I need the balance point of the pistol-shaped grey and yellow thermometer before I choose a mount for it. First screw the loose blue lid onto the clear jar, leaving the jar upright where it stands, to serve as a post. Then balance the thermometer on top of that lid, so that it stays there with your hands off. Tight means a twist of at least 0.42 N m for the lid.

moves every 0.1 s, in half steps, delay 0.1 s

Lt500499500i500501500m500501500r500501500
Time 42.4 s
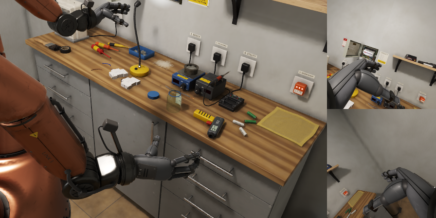C535 R513613378551516584585504448081t513490603i518589604m503590605r489590602e438541332 L474585509597524509503527404081t513510603i518411604m503411605r489410602e387535443

L503510507501502506500t500496501i500502501r500504500
L509526518502502514500t500485503i500509502m500507500
L519544534500504522500t500499501i500502501m500503500r500502500
L527560545501506531500
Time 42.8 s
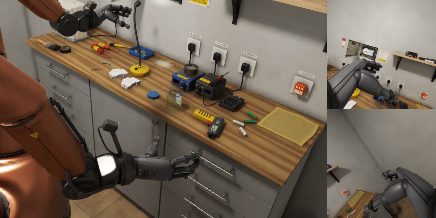C535 R513613377551516584585504448081t513490603i518589604m503590605r489590602e438542332 L475589512595531508500527404074t513502605i518417606m503415605r490414602e388535445

L530572552502508537500
L529576554503508541500
L531576554503508541500
L531576554503508541500
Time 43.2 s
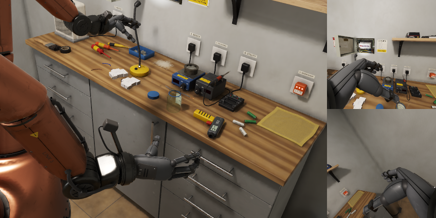C535 R513613378551516584585504448081t513490603i518589604m503590605r489590602e438542332 L481606523583556504486527405080t513507604i518414605m503414605r490414602e397538458

L531576554503508541500
L534576552503508541500
L534578552504508539500
L532578552502508539500
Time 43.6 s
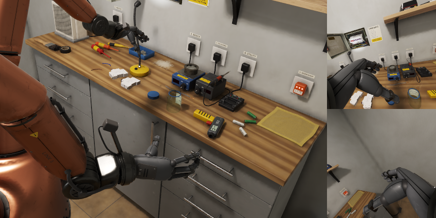C535 R513613378551516584585504448081t513490603i518589604m503590605r489590602e438542332 L488623535562579501473522406080t513507604i518414605m503414605r490414602e406545471

L532578552503508541500
L536576553503508541500
L536574551503508541500
L536574551505508539500
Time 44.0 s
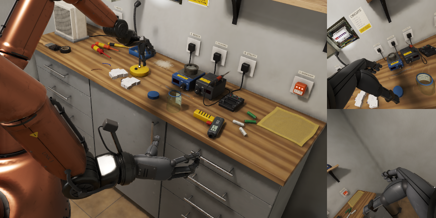C535 R513613378551516584585504448081t513490603i518589604m503590605r489590602e438542332 L494641547536593498461513409081t513507604i518414605m503414605r490414602e423556480

L534572550506508538500
L530570548504508537500
L526558539503506529500
L520542528503504521500
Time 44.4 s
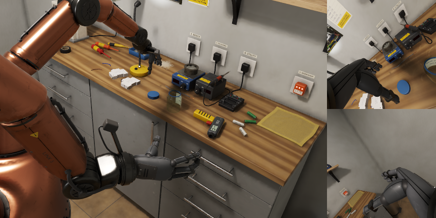C535 R513613378551516584585504448081t513490603i518589604m503590605r489590602e438542332 L500657557508600499454503411081t513507604i518414605m503414605r490414602e442572483

L509522516502502513500
L503508507
hold
hold
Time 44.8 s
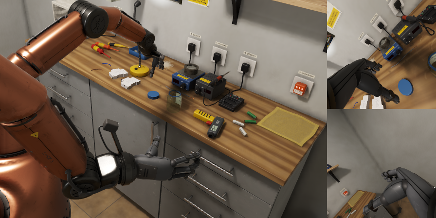C535 R513613378551516584585504448081t513490603i518589604m503590605r489590602e438542332 L502662561500600500452500412081t513507604i518414605m503414605r490414602e448582485

hold
R500504500 L500502500
R498516500e500516500 L500514500e500516500
R498530500e496532497 L500532500e498532500
R500544500e502544500 L498546498e500544500
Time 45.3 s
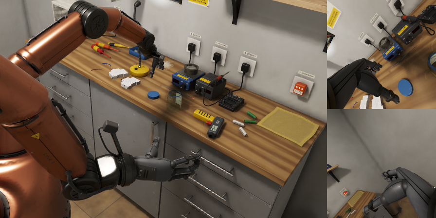C535 R513615378551515584585504448081t513490603i518589604m503590605r489590602e439543332 L502663561500600500452500412081t513507604i518414605m503414605r490414602e448583485

R500550500e509546506 L498548500e502546500
R500548500e508544503 L500548500e502546500
R500542500e500542500 L500540500e500542500
R500540498e500542500 L500540500e500542500
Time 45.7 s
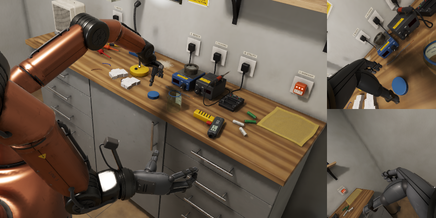C535 R513626378551516584585504448081t513490603i518589604m503590605r489590602e440553333 L502674560500600500452500412081t513507604i518414605m503414605r490414602e448593485

R498540500e500540500 L500540500e500542500
R500538500e498540500 L500538500e500540500
R500536500e496540497 L500536500e498538500
R498528500e487536494 L498528500e496534499
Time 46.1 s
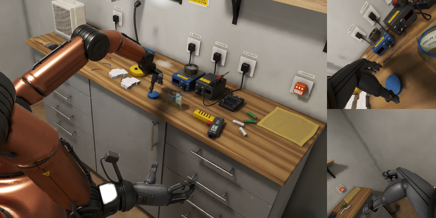C535 R513635378551516584585504448081t513490603i518589604m503590605r489590602e440562333 L502683561500600500452500412081t513507604i518414605m503414605r490414602e448602485

R498514500e487522494 L498514500e496520497
hold
hold
hold
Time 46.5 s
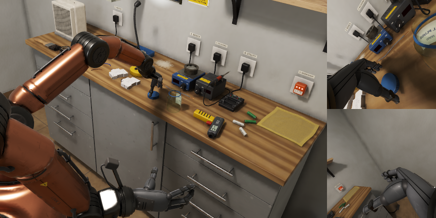C535 R513638378551515584585504448081t513490603i518589604m503590605r489590602e437567332 L502687560500600500452500412081t513507604i518414605m503414605r490414602e447606485

hold
L494510499t500497500i500501500m500504500r500504500
L490518496t500494500i500503500m500505500r500505500
L492522497i500503500m500505500r500505500
